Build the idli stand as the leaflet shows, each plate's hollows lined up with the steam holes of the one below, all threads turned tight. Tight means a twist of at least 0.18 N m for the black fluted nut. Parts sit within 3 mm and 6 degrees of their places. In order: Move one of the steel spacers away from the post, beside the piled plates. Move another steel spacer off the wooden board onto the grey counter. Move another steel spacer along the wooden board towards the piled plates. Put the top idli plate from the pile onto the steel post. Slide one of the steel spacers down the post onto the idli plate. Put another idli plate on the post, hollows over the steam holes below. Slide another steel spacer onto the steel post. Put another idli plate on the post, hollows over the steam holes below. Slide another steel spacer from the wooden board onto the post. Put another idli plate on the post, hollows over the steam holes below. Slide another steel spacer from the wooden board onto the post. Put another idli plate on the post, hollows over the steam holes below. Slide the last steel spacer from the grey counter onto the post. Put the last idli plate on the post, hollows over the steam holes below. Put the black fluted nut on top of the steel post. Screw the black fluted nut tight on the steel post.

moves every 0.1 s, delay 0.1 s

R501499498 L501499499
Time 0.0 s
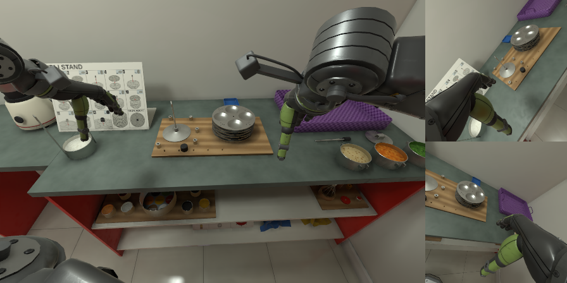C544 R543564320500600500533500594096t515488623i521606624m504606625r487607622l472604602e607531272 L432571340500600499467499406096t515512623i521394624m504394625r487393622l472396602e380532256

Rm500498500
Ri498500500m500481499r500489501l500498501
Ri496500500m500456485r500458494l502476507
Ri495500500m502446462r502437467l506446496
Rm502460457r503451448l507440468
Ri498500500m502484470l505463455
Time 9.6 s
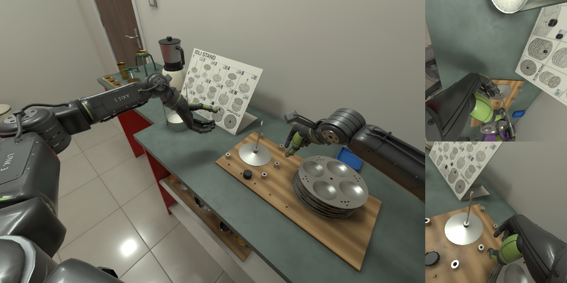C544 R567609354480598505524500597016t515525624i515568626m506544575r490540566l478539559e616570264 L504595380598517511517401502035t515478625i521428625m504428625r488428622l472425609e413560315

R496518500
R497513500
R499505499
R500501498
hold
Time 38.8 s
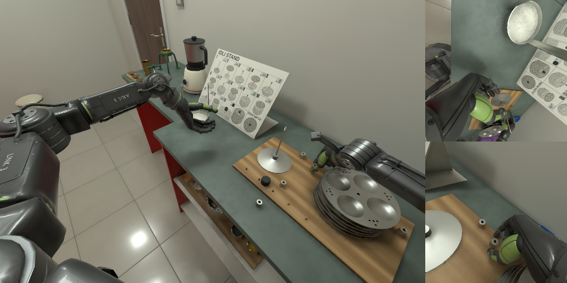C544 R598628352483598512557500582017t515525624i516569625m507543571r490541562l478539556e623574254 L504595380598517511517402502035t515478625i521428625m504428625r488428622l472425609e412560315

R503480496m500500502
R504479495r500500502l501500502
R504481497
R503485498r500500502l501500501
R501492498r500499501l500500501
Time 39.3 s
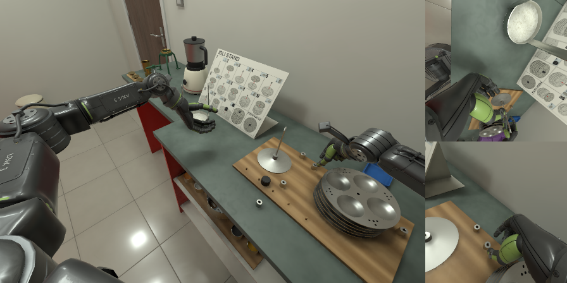C544 R600618351483598512557499582017t515525624i516569625m507543574r490541565l479540559e625570253 L504595380598517511517401502035t515478625i521428625m504428625r488428622l472425609e412560315

hold
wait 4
R499499500
hold
hold
hold
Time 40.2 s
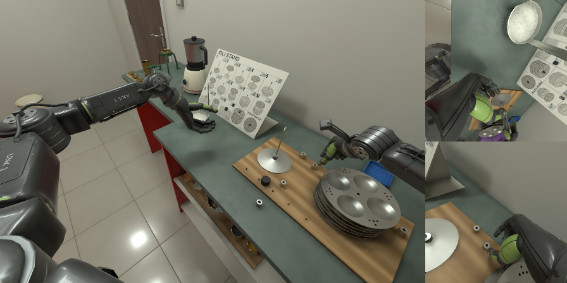C544 R600617351483598512557500582017t515525624i516569625m507543574r490540566l478539559e625569253 L504595380598517511517402502035t515478625i521428625m504428625r488428622l472425609e412560315

R502491495501501500500t500505500i500495500e503494497 L507499492
R505483492503502500500e506491493 L515499485500501501500
R509473488504503499500i500495500 L523500478500502501500
R511467485505504499500t500504500i500495500 L530500473500503501500
R516464479507505500500t500501500i500498500 L535501468500503502500
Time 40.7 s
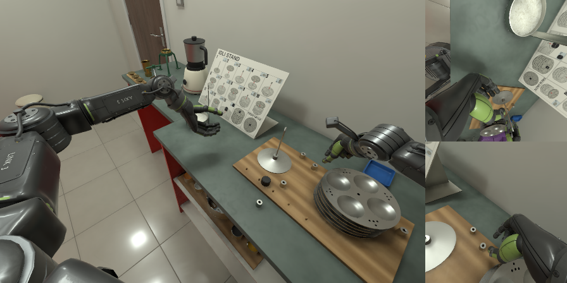C544 R602611349484597516559496581010t515529624i516565625m507543574r490540566l478539559e627566250 L510595375598518510518402502035t515478625i521428625m504428625r488428622l472425609e413560316

R520465473508506500500t500505499i500494499m500500499r500500499l501500499 L539501464501503502500
R525471466509506500500t500501500i500498500m500501500r501500500l501500500 L541502462500503502500
R529480462508506499500t500505499i500494499m500500499r500500499l501500499 L541501463500504502500
R531487460508506499500t500499500i500499500m500500501r500500501l500500501 L540501463500504502500e524495511
R530490460508505500500i500502500 L540502463500503502500e527495511
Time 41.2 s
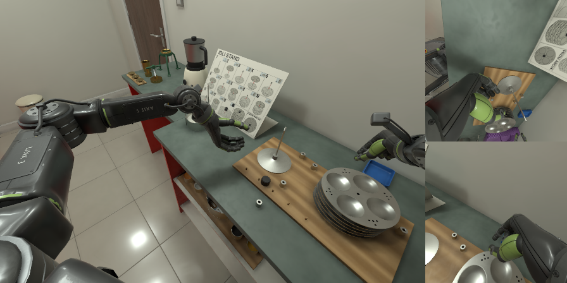C544 R616594333488593534568483571001t515534624i516557625m507543573r490540565l479539559e636562225 L533597354598522503522402500035t515478625i521428625m504428625r488428622l472425609e424558322

R530495459508505500500t500498501 L540502463500503502500e530495511
R528504462507505500500 L539502464500503501500e534496510
R520516473505504500500 L539502464500504502500
R511523485503502499500 L539501464500504502500
R503524494 L538503465500503502500
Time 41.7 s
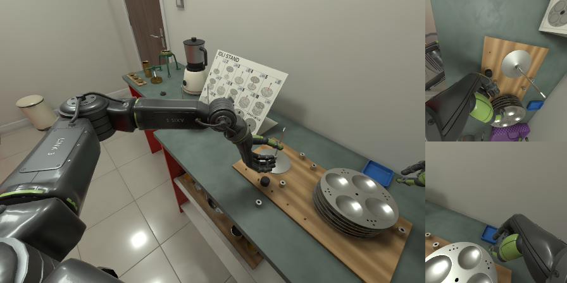C544 R630596316491588546573475563005t515532624i516560625m507543574r490540566l479539560e637559205 L553599337597525498525403499035t515478625i521428625m504428625r488428622l472425609e439557327

R500517498 L538502466500503501500
R498508499 L535504471500503501500
L531506478e536499499
L523507488
L515507495
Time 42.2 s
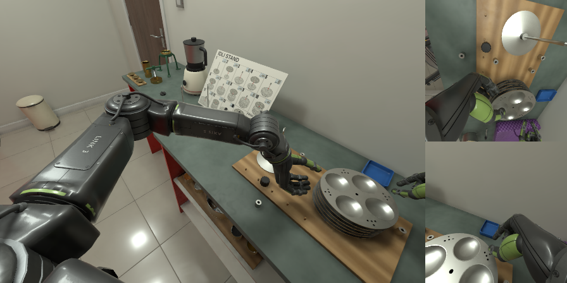C544 R630604315492588546574474562005t515532624i516560625m507543574r490540566l479539560e636560202 L573601321596528493527404497035t515478625i521428625m504428625r488428622l472425609e460556328

L506503499
L500501500
hold
hold
L499499499
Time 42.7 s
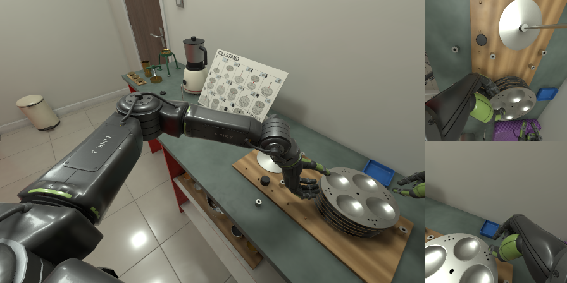C544 R630603315492588546574474563005t515532624i516560625m507543574r490540566l479539560e636560203 L578603320596528493527404497035t515478625i521428625m504428625r488428622l472425609e464557328

hold
L498499500
R498498500 L497499500
hold
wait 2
R500506500 L502501498500501500500
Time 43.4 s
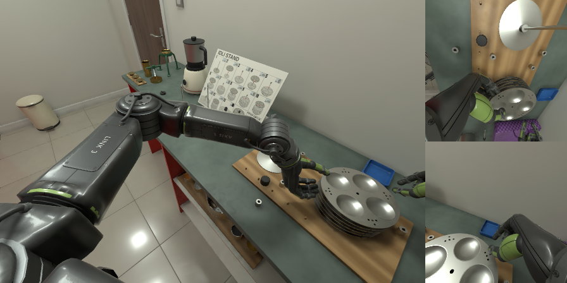C544 R630603315492588546574474563005t515532624i516560625m507543574r490540566l479539560e636560203 L577603320596528493527404497035t515478625i521428625m504428625r488428622l472425609e464557328

R501513501 L504503496
R501515501 L503502497
R500512500
R499509499
R498508499
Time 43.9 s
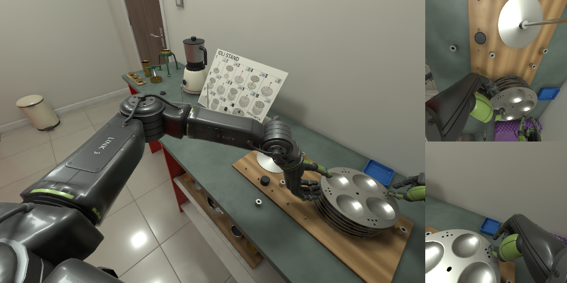C544 R631609316492588546574474562004t515533624i516560625m507543574r490540566l479539560e636562204 L579604319596528492528404497035t515478625i521428625m504428625r488428622l472425609e466558328

hold
hold
hold
Rt499497500 L505499499
R499498500 L512499498
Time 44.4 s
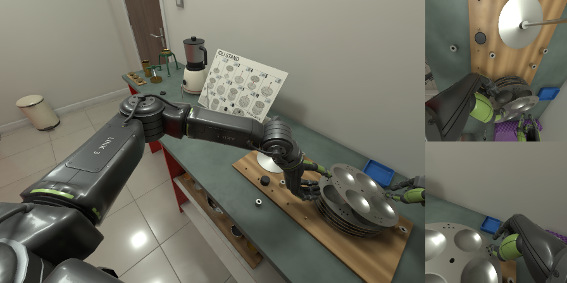C544 R631611315492588546574474563003t515534624i516560625m507543574r490540566l479539560e636562204 L579604319596528492528404497035t515478625i521428625m504428625r488428622l472425609e467558328

Rt499496501 L516499497500500501500
L515499498t500494500i500505500m500505500r500505500l500505500
L514499499
R498499499 L511499499i500505500m500505500r500505500l500505500
L505499498t500495500i500505500m500505500r500505500l500505500
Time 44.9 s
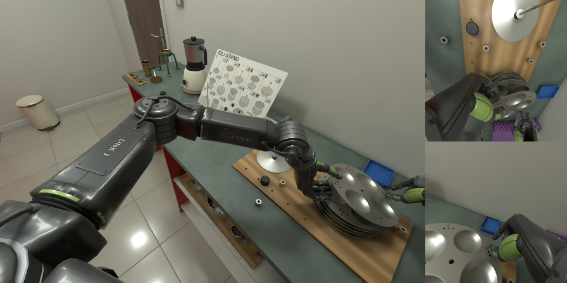C544 R631611316492588546574474562004t515533624i516560625m507543574r490540566l479539560e636562204 L587605319595529492529404497027t515474625i521432625m504431625r488431622l472429609e474558326

Lt500495500i500505500m500505500r500505500l500505500
Rt500497501 Li500505500m500505500r500505500l500505500
R499498499 Lt500495500i500506500m500505500r500505500l500505500
R500492499 Lt500495500i500506500m500505500r500505500l500505500
R500483499500500501500 Lt500495500i500506500m500505500r500505500l500506500
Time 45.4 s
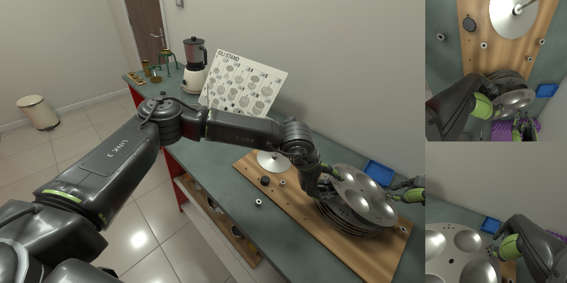C544 R631611315492588546574474563004t515533625i516560625m507543574r490540566l479539560e636562204 L589605318596529492528404497013t515468625i521440626m504439625r488439622l472437609e475558326

R495475498500498503500t500499500 Lt500495500i500501500m500505500r500505500l500506500
R489469495499495505500t500502499 Lt500495500m500505500r500505500l500506500
R481466493498492508500 L499498499t500495500m500505500r500506500l500505500
R474466491498490510500 Lt500497499i500503499m500501499r500505500l501504500
R471467491498489511500 Lt501487495i500509497m500503498r500503499
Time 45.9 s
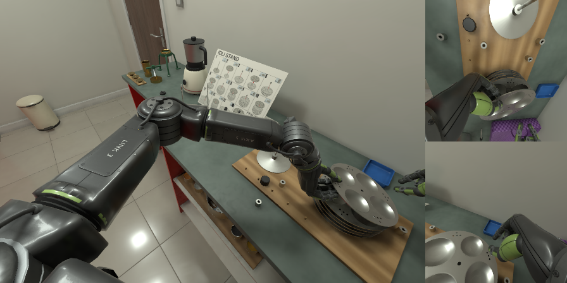C544 R627598313482588544571481568005t515532624i516560625m507543574r490540566l479539560e636558200 L588605318595529492528404497002t515461625i521443626m504446626r487446622l472446609e475558326

R471469491497490512500 L498498500t502477489i499514495m500506496r501504498
R475473492497491511500 L497492502t503473486i499515494m501508496r501505498
R479478493498492509500 L495484505500500499500t503475487
R484483495499494506500 L489479510501500497500i498516493l500501500
R488488496499496504500 L482477517501500495500i498516493
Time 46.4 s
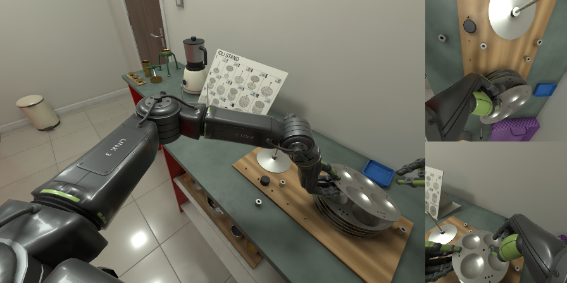C544 R612582308457584534559498581004t515532624i516560625m507543574r490540566l479539560e636555198 L587600320596528492528404497000t517457623i522445625m505447625r488450622l473448609e472556326

R492493498 L477474523501500494500
R496497499500499501500 L473472527502500493500t502474487i500517493r500501499
L472472529502500492500
L471474530502500492500
L470477531502500492500
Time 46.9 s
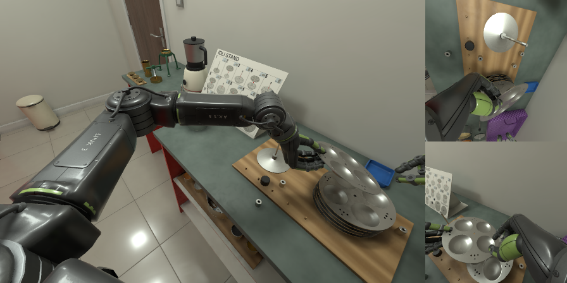C544 R609580308454583532557500582004t515532624i516560625m507543574r490540566l479539560e636555198 L576588332598518493517402494000t517458624i522446625m505448624r488451621l473449609e458555328

L468481533502501492500
R499499500 L467486534502501492500
L466490535501500492500
L466493535501500493500
L467494534502500493500
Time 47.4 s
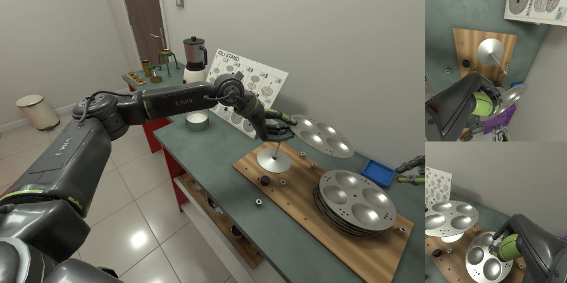C544 R610580308454583532557500582004t515532624i516560625m507543574r490540566l479539560e636555198 L558578352600503493502400491000t517458624i522446625m505448624r488451621l473449609e438560326

L472495530502500494500
L476496525501500495500
L482497518501500496500
L488498512501500496500t500474487m499506497
L493498505
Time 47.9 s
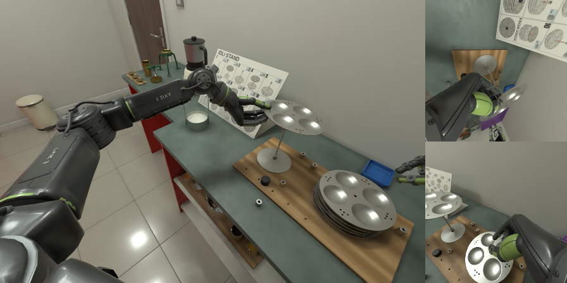C544 R610580308454583532557500582004t515532624i516560625m507543574r490540566l479539560e636555198 L545576366600494492493401488000t517458624i522446625m505448624r488451621l473449609e432565324

hold
L499498499
hold
L500500499
L499507497502499500500e499500500
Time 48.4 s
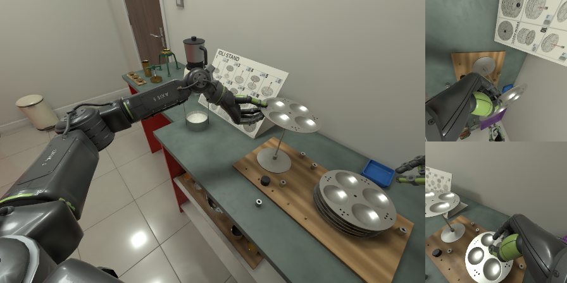C544 R610580308454583532557500582004t515532624i516560625m507543574r490540566l479539560e636555198 L544576367599493492492401488000t516458624i522446625m503448624r488450621l473449609e432565324

L499515496503498501500e497502499
L498521496503498501500e496505498
L498524497502499501500
L498521498
L499517499
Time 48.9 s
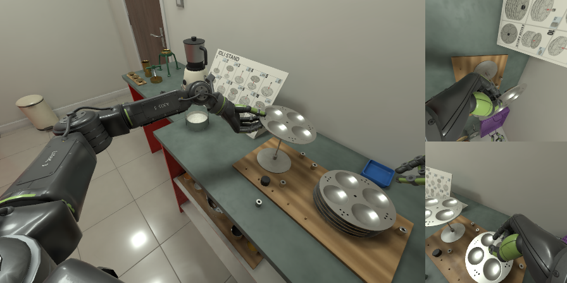C544 R610580308454583532557500582004t515532624i516560625m507543574r490540566l479539560e636555198 L544586366600495494494401484000t516458624i522446625m503448624r488450621l473449609e430568323

L499513499
L499510499
hold
hold
hold
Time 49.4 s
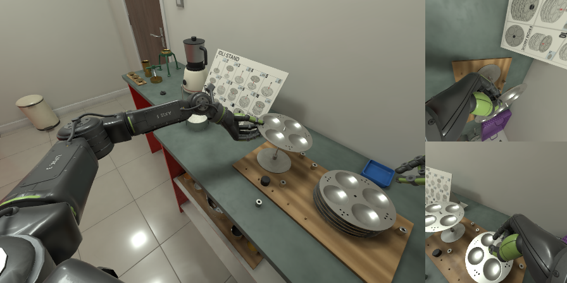C544 R610580308454583532557500582004t515532624i516560625m507543574r490540566l479539560e636555198 L544592366600495494494401484000t516458624i522446625m503448624r488450621l473449609e430570323

L499499499
R499499500t500493500i499507500 L499500499
R498503507500499499500t500492500i499508500 L499507500
R496508517499498498500e504503521 L499515500500500501500t500474487i498517492m501505498
R494513527499496498500i500503500e504505533 L499524500500500502500
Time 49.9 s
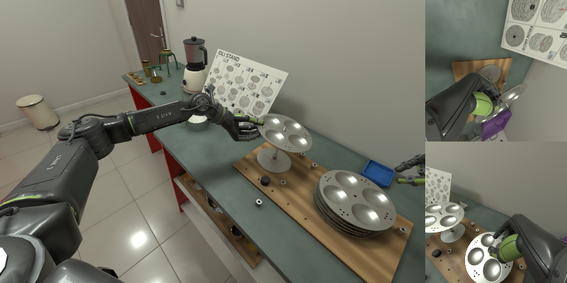C544 R610582310454583531556500583014t515526624i515567625m507543574r490540566l479539560e637556202 L544595366600496494495401484000t516458624i522446625m503448624r488450621l473449609e431572323

R494516535499495497500e503507539 L499530500500500502500
R493521542498495496500 L499534499500500503500
R492522546498495496500 L500532499501500503500
R491524547498494496500 L499531500501500503500
R492524547499494496500 L499527499500500502500
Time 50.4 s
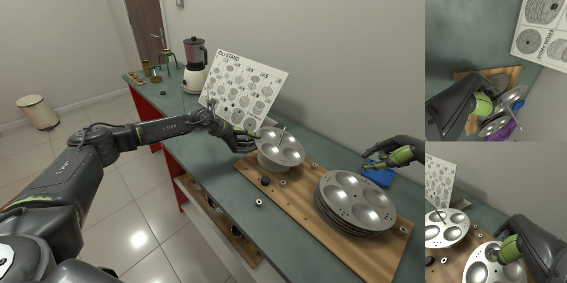C544 R606593331456587524548500588016t515525624i515568625m507543574r490540566l479539560e636561226 L544612366600501494500401483000t516459624i522446625m504448625r488450621l473449609e433578321

R492524547499494496500 L499519499
R492524547499494496500 L499513499t500480491i498513494m500504498r500501499
R491524547499494496500e478508550 L499505499500500500500t500493497i499504498m500501499r500501500
R490526544499495496500 Lt500501500i500499500m500499500r500499500l500499500
R489527534499496496500 Lt500503500i501497500m500497500r500497500l500496500
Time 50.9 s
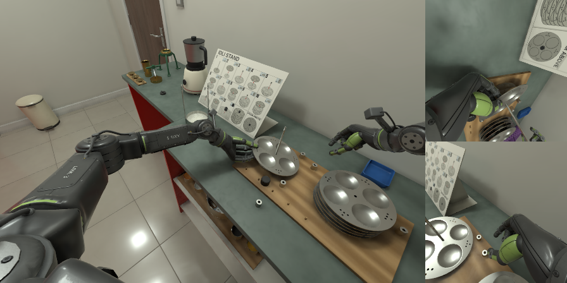C544 R602605354459590516537500593016t515525624i515568625m507543574r490540566l479539560e628566247 L544620366600503494502401483000t516459624i521446625m504448624r487450621l473449609e435581320

R489528521 L499499499t500504500i501495500m500495500r500496500l500495500
R491523511 Lt499508500i500491500m500491500r501493499l500489500
R493517504 Li499493500r500492500l500492500
R496508500 L494498499m500495501r500491501l500494500
L488499499l500495500
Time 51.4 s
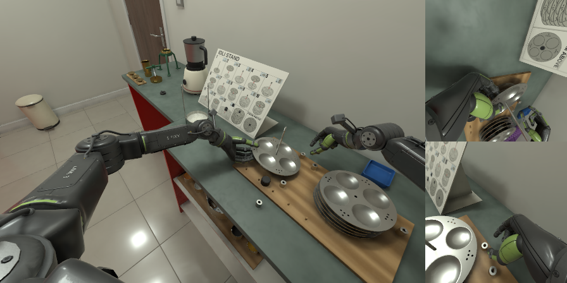C544 R597619365462591514534500594016t515525624i515568625m507543574r490540566l479539560e620571259 L544620366600503494502401483015t515468624i522437625m504439624r488443620l473439609e435581320

L484499500
L484499501
L486498500
L487498499t500507500i500494500m500493500r500493500l500493500
L487493498500499500500t500509500i500492500m500491500r500491500l500491500
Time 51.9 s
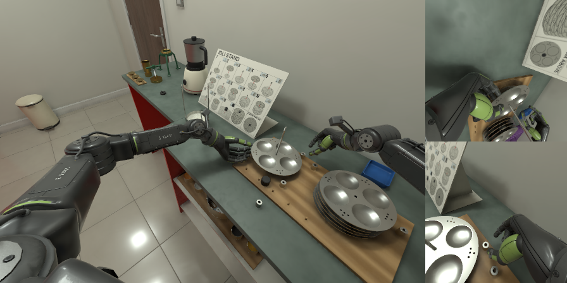C544 R597619365462591514534500594016t515525624i515568625m507543574r490540566l479539560e620572259 L537620366600503493501401484018t515469624i521436625m504437625r488436622l473434609e428581318

L486487497499497501500
L487480491498493502500
L488477485496488503500
L489474480495485503500
L490473478494483503500
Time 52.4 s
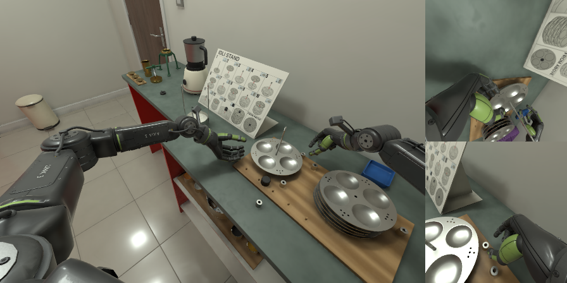C544 R597619365462591514534500594016t515525624i515568625m507543574r490540566l479539560e620572259 L530612362600506507507401488035t515478624i521428625m504428625r488428622l473425609e418571316

L491474478493483504500
L492475479493483504500
L493477482494484503500
L494479485495486502500
L496484488496490501500
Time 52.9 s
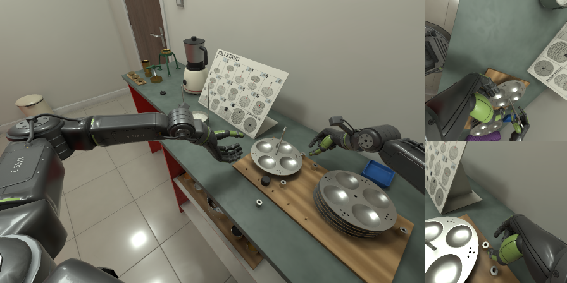C544 R597619366462591514534500594016t515525624i515568625m507543574r490540566l479539560e620572259 L525599353592515535515401502035t515478624i521428625m504428625r488428622l473425609e413563316

L497490492498493501500e502492502
L498494496e500495501
Le502498501
L499500499499500500500
L500499499
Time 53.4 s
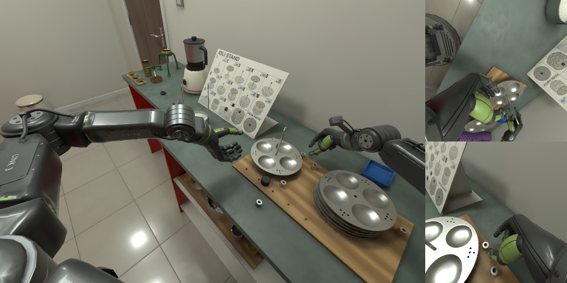C544 R597619366462591514534500594016t515525624i515568625m507543574r490540566l479539560e620572259 L524596351589517543516402506035t515478624i521428625m504428625r488428622l473425609e413561316

hold
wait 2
L500499498
R501499499 L501499498
hold
hold
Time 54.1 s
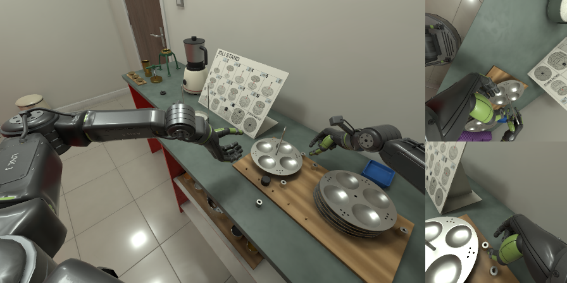C544 R597619366462591514534500594016t515525624i515568625m507543574r490540566l479539560e620572259 L524595351589517543516402507035t515478624i521428625m504428625r488428622l473425609e413561316

hold
R495505499
R491511500
R489514500
R491514501501499499500
R493514501
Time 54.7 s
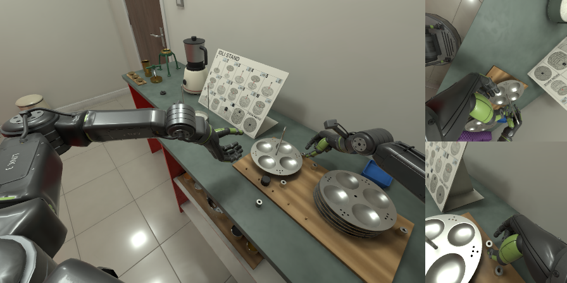C544 R594624366462591514534500594016t515525624i515568625m507543574r490540566l479539560e618575260 L524596351589517543516402507035t515478624i521428625m504428625r488428622l473425609e414561316

R495511501
R497505500
hold
hold
Rt500505500i500496500
hold
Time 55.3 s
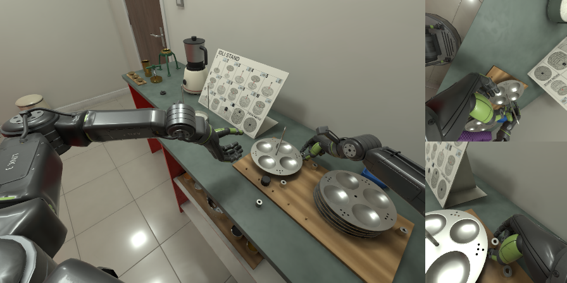C544 R592629367462591514533499594016t515525624i515568625m507543574r490540566l479539560e617576261 L524596351589517543516402507035t515478624i521428625m504428625r488428622l473425609e414561316

Rt500505500i500496500
Rt500504500i500496500
Rt500504500i500496500
Ri500496500
hold
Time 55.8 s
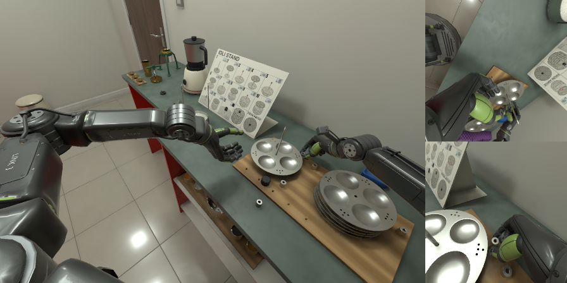C544 R592629367462591514533499594007t515531624i515563625m507543574r490540566l479539560e617576261 L524596351589517543516402507035t515478624i521428625m504428625r488428622l473425609e414561316

Rt500503499i500496499m500500499r500500499l500500499
Rt500508498i501493498m500500497r500500497l500500497
Rl501500497
R500498498t501509498i501492498m500500497r500500497
R501492499m500500497r500500497l501501498e501494501
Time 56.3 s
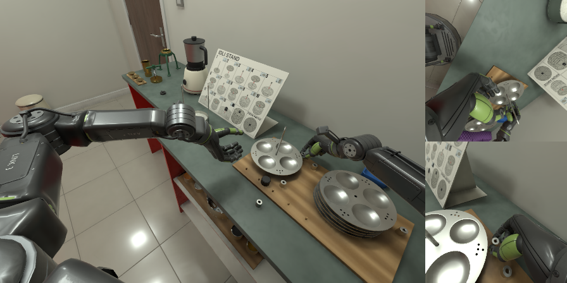C544 R592628367462591514533499594004t515533624i515561625m507543572r490540563l479539557e617576261 L524596351589517543516402507035t515478624i521428625m504428625r488428622l473425609e414561316

R501484499500501500500i501491497m500500497l500500498
R496475498m500500497r500500497l500500498
R490469495500502500500t501509497m500500497l500500498
R484464493500503500500m500500497r500501497l500501498
R479461492500504500500m500500497l500501498
